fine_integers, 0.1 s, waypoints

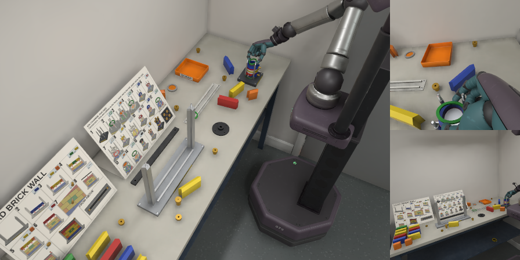R 464 -169 121, 5 68 -73, 97 -19 -12, 24, tips 15 19 124, 15 72 125, 6 44 73, -10 40 65, -21 40 58. Base. Camera -4 1250 1258, 33 -56 -76, -86 -51 0
46402,-16947,12107,-19667,-15415,-6636,2447,1531,1852,12425,1492,7237,12527,587,4361,7302,-976,3991,6516,-2124,3953,5849,0,0,0

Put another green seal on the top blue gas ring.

46204,-16942,11573,-19743,-16280,-7831,2144,1553,2018,12402,1483,7073,12503,622,4372,7261,-983,4034,6473,-2099,3955,5852,-11,-79,0
